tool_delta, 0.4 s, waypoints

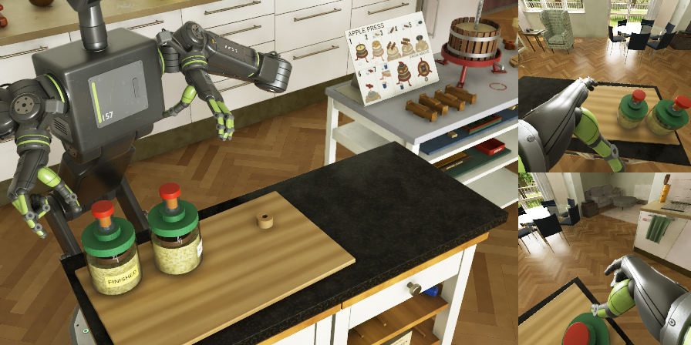R -385 655 834, 56 77 -31, -49 0 -87, 46, tips 15 5 124, 15 88 125, 7 43 74, -10 40 66, -22 39 60. L -162 624 1108, -35 81 -47, -80 0 59, 96, tips 15 36 107, 21 -130 107, 4 -128 110, -13 -129 105, -30 -120 90. Base. Camera 888, -1 56 83, 100 2 0

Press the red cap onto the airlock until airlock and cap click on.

R500500500500500500499t500500500m500500500r500500500l500500500 L512474576516509483500t501492507i500509507m500507506r500506506l501501501 B500500500
